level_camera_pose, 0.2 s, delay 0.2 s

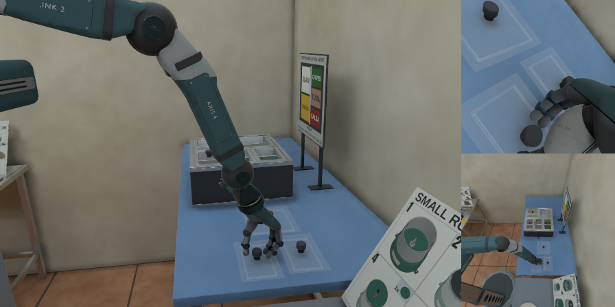R 51 515 786, -26 96 -8, 91 27 30, 44, tips 15 17 124, 24 76 125, 6 76 125. Base. Camera 1326, -1 30 95, 100 4 0
R513629446474596492591527530044t500500500i500500500m500500500 B500500500

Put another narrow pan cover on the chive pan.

R513629446474596492591527530035t500504500i500496500m500495500
